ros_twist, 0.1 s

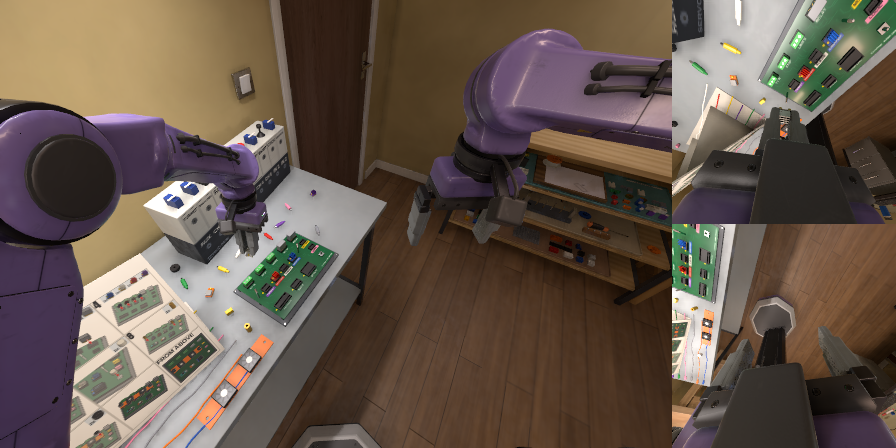R 382 -186 1241, 0 0 -100, 0 -100 0, 94. L 524 188 1040, -17 7 -98, -21 -98 -3, 15. Base. Camera 130 -4 1545, 68 -3 -74, -5 -100 0

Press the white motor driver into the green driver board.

right_twist: {linear: {x: 0.000, y: 0.000, z: 0.000}, angular: {x: 0.00, y: 0.00, z: 0.00}}
right_gripper: {position: 0.094}
left_twist: {linear: {x: 0.084, y: -0.132, z: -0.185}, angular: {x: 0.05, y: 0.15, z: -0.75}}
left_gripper: {position: 0.000}
cmd_vel: {linear: {x: 0.000, y: 0.000}, angular: {z: 0.00}}
